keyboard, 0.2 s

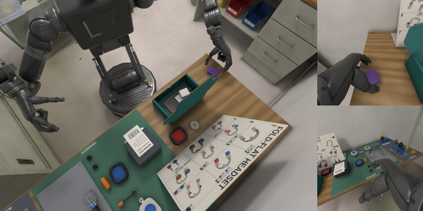R -392 592 192, 71 71 0, 0 0 -100, 96, tips 15 -12 123, 24 105 124, 6 106 125, -10 40 66, -22 39 60. L 278 728 488, -23 86 -46, -89 0 46, 79, tips 15 0 125, 24 -93 126, 7 -94 125, -10 -40 66, -21 -39 60. Base. Camera 1581, -2 94 35, 100 2 0

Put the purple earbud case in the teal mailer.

L> f1 s1
